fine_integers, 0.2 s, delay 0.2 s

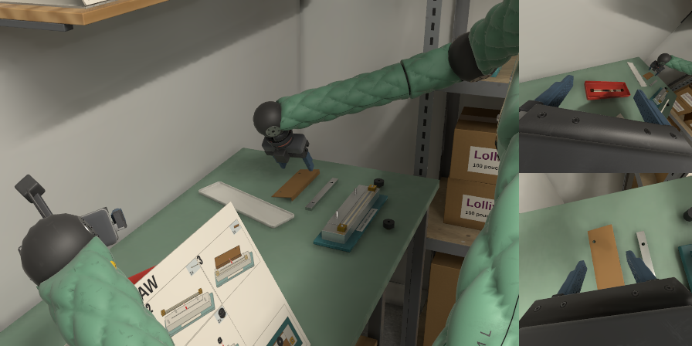R 732 -578 880, -9 -57 -82, -100 2 9, 72. L 719 269 1129, 58 -72 -38, -70 -68 22, 110. Base. Camera 116 865 1584, 41 -81 -42, -90 -44 -3
73181,-57837,87973,18464,-18365,4861,7203,71868,26933,112862,20930,-7094,12433,11000,0,0,0

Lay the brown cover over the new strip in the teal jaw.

73227,-57665,87348,18460,-18376,4862,6803,71856,26928,112871,20925,-7086,12430,11000,-2,-1,-3
